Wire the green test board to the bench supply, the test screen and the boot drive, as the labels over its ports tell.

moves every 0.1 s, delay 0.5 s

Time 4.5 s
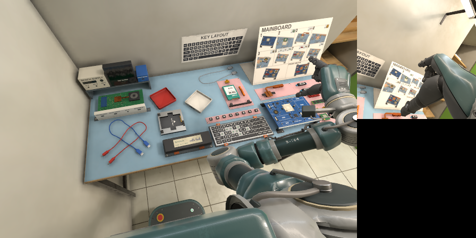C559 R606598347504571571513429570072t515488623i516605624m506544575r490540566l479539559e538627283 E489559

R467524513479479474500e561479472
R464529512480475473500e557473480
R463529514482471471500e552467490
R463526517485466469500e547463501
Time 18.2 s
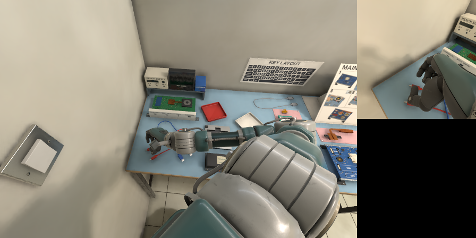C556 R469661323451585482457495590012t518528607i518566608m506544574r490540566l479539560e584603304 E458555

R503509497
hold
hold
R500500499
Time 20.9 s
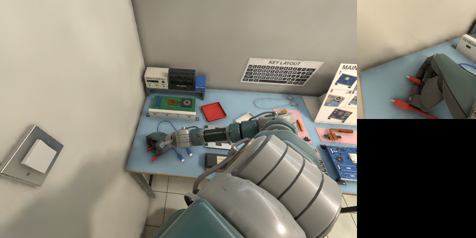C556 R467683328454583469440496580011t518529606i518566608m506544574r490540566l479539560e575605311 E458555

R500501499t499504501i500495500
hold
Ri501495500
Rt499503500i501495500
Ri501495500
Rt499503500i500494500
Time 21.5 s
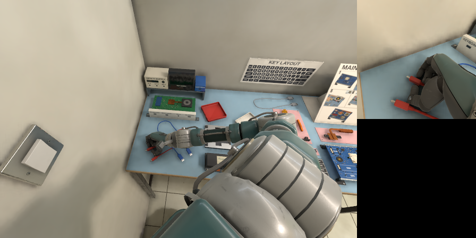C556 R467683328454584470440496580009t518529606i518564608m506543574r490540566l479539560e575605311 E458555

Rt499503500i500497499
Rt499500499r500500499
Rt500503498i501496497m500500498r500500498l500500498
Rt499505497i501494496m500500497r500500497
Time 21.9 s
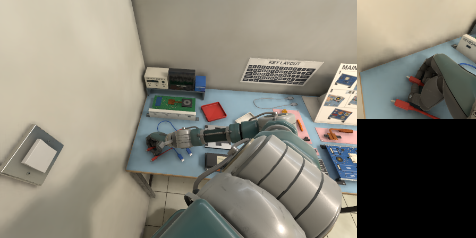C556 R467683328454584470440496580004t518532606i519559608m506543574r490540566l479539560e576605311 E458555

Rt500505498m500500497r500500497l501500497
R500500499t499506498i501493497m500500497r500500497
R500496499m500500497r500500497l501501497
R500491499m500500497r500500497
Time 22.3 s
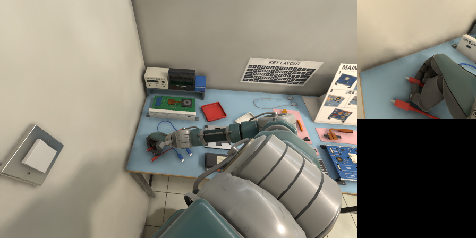C556 R467683328454584470440496580002t519533606i519556608m506543574r490540566l479539560e576605311 E458555

R500485498t500504498i501494497m500500497r500500497l500500498
R500481498t501502499i501496497m500500497r500500497l500500498
R500483499m500500497r500501498
R499487499i501496498m500501498l500501499
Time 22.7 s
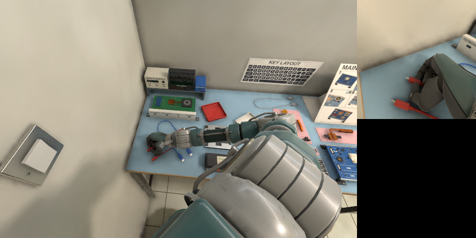C556 R467683328454584470440496580001t518534606i519556608m506544570r490540563l479539557e576605311 E458555

Rt500502499m500501500
R500497499m500500501
hold
hold
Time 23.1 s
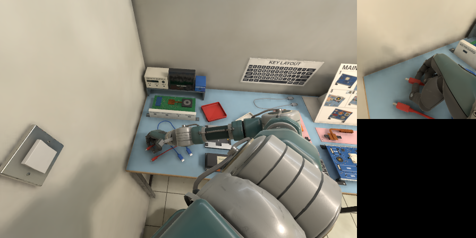C556 R467677328454584470440496580001t518534606i518556609m506544567r490540559l479540554e577602312 E458555

R501499499500502500500
R503497500500506500500
R506494502500511500500e508505487
R509492504500515499500e510508482
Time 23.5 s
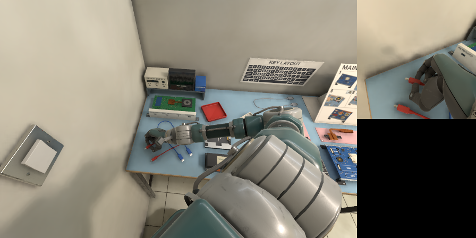C556 R467674328454584470440496580001t518534606i519556609m506544566r490541558l479541553e578600313 E458555

R509491505500518499500e509511478
R510491505500519500500r500501501l500500501e508513476
R510491506500519500500t500503499i500495497r499501500e506513476
R510493505500519500500i501495497m500501499l500500499e503514476
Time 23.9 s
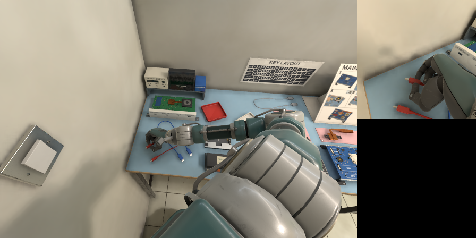C556 R468673329453584472445496583001t518534606i519556609m506544566r490541558l479541553e579601311 E458555

R510493505500519499500t500504498m500501498r500501498
R510494505500519499500t501503498r500501498
R509495505500519500500
R509497505500519500500t500502499i500496498r500500501
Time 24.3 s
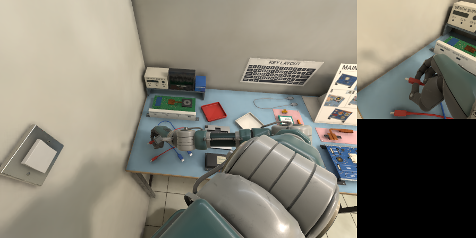C556 R472669333447584487471497596001t518534606i519556609m506544566r490542559l478541554e583607300 E458555

R509497506500519500500t500502499m500499501l501500501
R509498506500520499500m500499502e488517483
R509498505499520499500
R508498505500519500500r500499501
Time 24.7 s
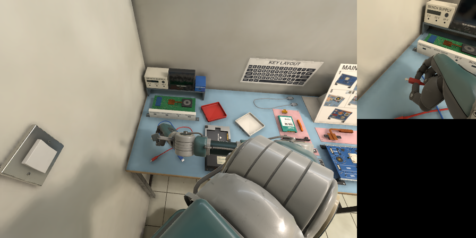C556 R477667336446584502499498600001t518534606i519556609m506545564r490543557l478541552e583614290 E458555

R508499506500519500500
R508500506500519500500
R509500506500519500500
R509501506500519500500e480512491
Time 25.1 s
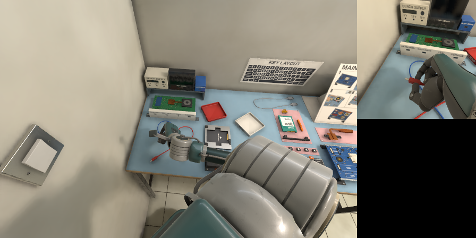C556 R481666339449585516528498596001t518534606i518556609m506544566r490542559l479541553e578621283 E458555

R508501505499519500500
R508500506499519500500
R508501506500519500500
R508501506500519500500
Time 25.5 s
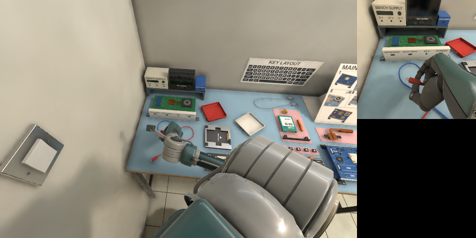C556 R484666343454584528550499587001t518534606i518556609m506544566r490541559l479541553e572626277 E458555

R508502506500520500500e476508498
R508502506500520500500
R508504506499519500500
R508505506499519500500
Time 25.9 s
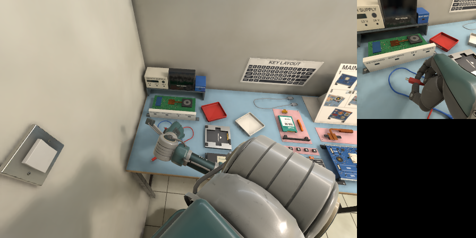C556 R488666346464585539572500569001t518534606i518556609m506544566r490541559l479541553e563632273 E458555

R508505507500519500500
R508506506500519500500
R509507506500519500500e477503506
R508507506500519500500e478501508
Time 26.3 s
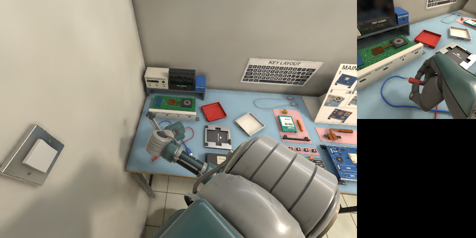C556 R492667349476585547589500546001t518534606i518556609m506544566r490541559l479541553e552635271 E458555

R508508509500518500500e479500510
R507509511500515501500
R506509514500510500500
R504508516500506500500
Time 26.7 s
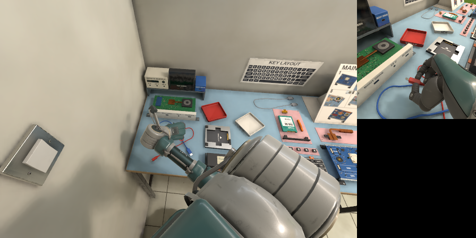C556 R496670353489585551598500519001t518534606i518556609m506544566r490541559l479541553e541638271 E458555

R502505514
R501501509
R501500503
hold
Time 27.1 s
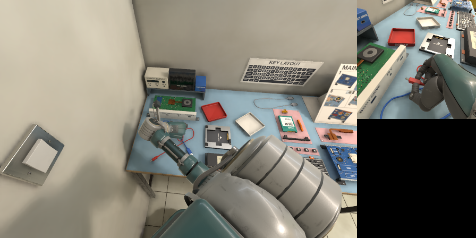C556 R500674358502585552600501494001t518534606i518556609m506544566r490541559l479541553e531638276 E458555

R500499499
hold
hold
hold
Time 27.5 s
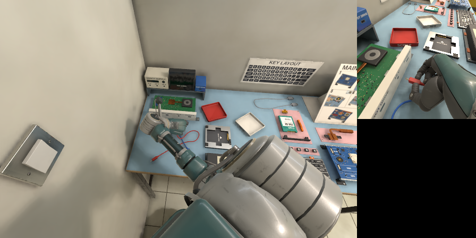C556 R501676363504585552600501492001t518534606i518556609m506544566r490541559l479541553e529637278 E458555

R499498502501499500500
R499498504503498499500
R498498506503497499500
R498498505503498499500
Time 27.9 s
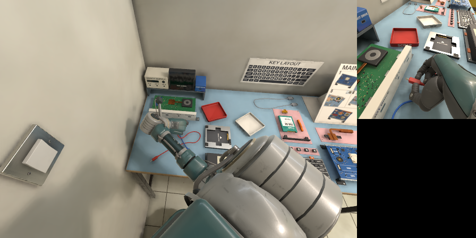C556 R501676363503585552600501492001t518534606i518556609m506544566r490541559l479541553e529637279 E458555

R499498503502499500500
hold
hold
R500500498
hold
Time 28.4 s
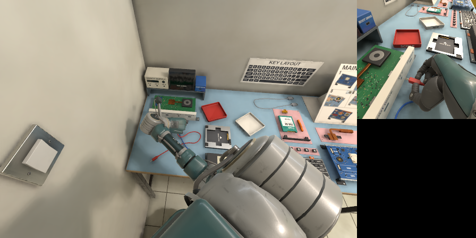C556 R500675365503584555600500495001t518534606i518556609m506544566r490541559l479541553e530637280 E458555

hold
R500500500
R500500501499499500500
R500499502
R500499503
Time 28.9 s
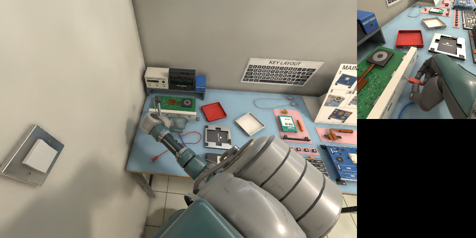C556 R500675366502583556600500496001t518534606i518556609m506544566r490541559l479541553e530637280 E458555

R500500502
R500499502
hold
Rt501502499i501495497
Rt501503499m500501499r500501499l500500499
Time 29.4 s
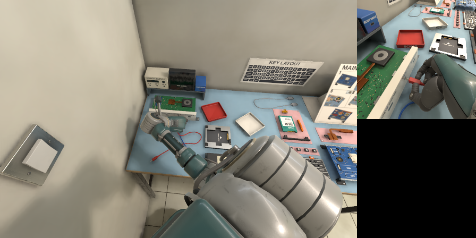C556 R500675367502583555600500496001t518534606i518556609m506544566r490541559l479541553e530637280 E458555

Ri501494496m500501498r500501498
Rt502507497i502491495
Rt503515492i504484490m500499500
Rt504523485i506477482m500500501
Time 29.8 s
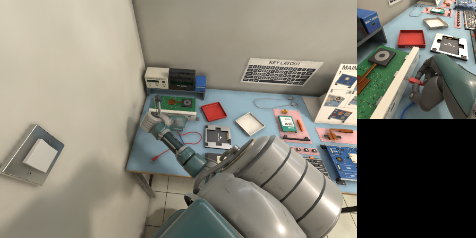C555 R500675368502583555600500496001t518534606i518556609m506544566r490541559l479541553e529636281 E458555

R501500500501500499500t504525483i506476480m500500499l500501499
Rt504526482i507475479r499501499
R500500500501500500500
Rr500501499
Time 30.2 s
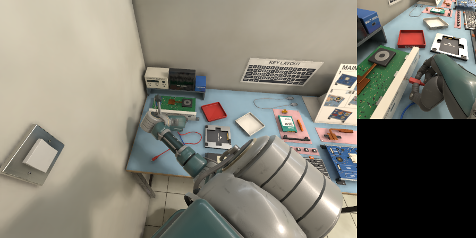C555 R500675368502583555600500496001t518534606i518556608m506545565r490542558l479541552e529636281 E458555

Rm500501499r500500499
R501500501501501500500
R501499502
R501499504500502500500
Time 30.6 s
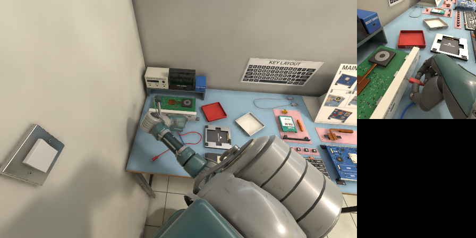C555 R500675368502583556600499497001t518535606i518556609m506545564r490543557l478542552e529636281 E458555

R501499505500503500500
R500498506500503500500
R500498506500502500500
R500499505500502500500
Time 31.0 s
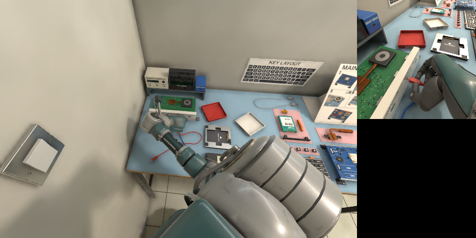C555 R500675368502582557600500496001t518535606i518556609m506545563r490543556l478542551e529636281 E458555

hold
R501498503501500500500
hold
hold
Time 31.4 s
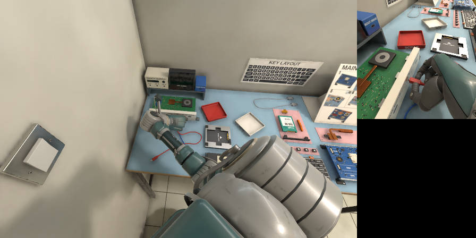C555 R500675370505582556600500493001t519535606i518556609m506545563r490543556l478542551e527636283 E458555

hold
R500499502
R500499500
R500499499
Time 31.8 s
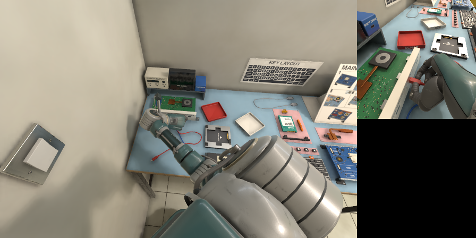C555 R500675370505582556600500491001t519535606i518556609m506545563r490543556l478542551e527636284 E458555

R500499497
hold
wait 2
R500499499t502520487i505480485
Rt501507496i502492496
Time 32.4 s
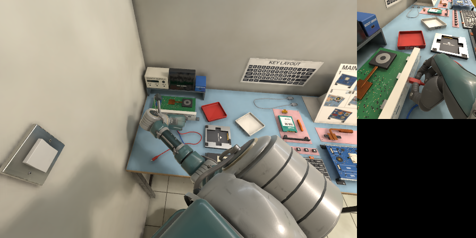C555 R500675370505582557600500492001t519535606i518556609m506545563r490543556l478542551e527636283 E458555

Rt500499500i500501500
Rt500498500
R500499500t500498500i499502500
Rt500497500i499502500
Rt500494500i499507499m500499502r500499501l500499501
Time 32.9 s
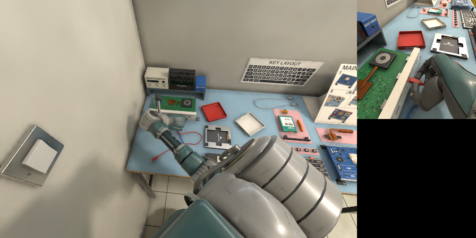C556 R500675369505582557600500492001t519535606i518556609m506545563r490543556l478542551e527636282 E458555

Rt499495500i499508499m500499505r500500503l500500503
Rt499498500i500505499m500500506r500498506l501498505
R500496497t499499500i500503500m500500506r500499503l500499503
R499489495t499498500i500503500m500500506r500497504l501498504
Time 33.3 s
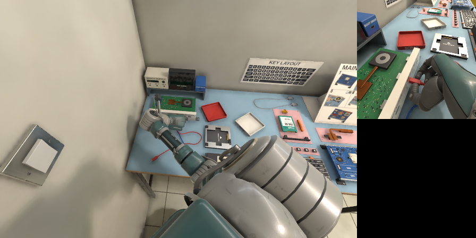C556 R500675370505582557600500492005t519532606i518558609m506545563r490543556l478542551e527636283 E458555

R500483492500498500500m500499505r500498503l501499504
R500478489500495500500l501499503e513501497
R502479489500491499500r500500502
R502487491500487499500m500500501l500500501
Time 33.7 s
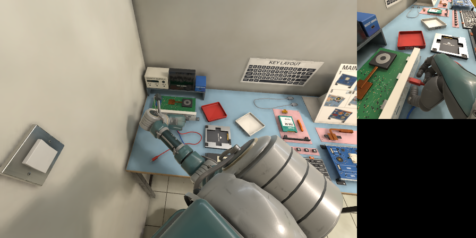C556 R500675370505582557600500492012t518528606i518565608m506545568r490542560l478540555e527636283 E458555

R502495493500483500500r500501502
R502498493500481500500
R503499492500481499500
R503499492501481499500e536495493
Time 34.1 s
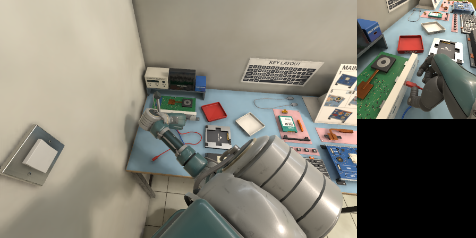C556 R500667366501582557600499499015t517526606i517568608m506544574r490539564l479539559e532636281 E458555

R502500493501481500500e537493495
R502500493500481500500e536491496
R503499493500481500500e535489496
R503499493500481500500e536486498
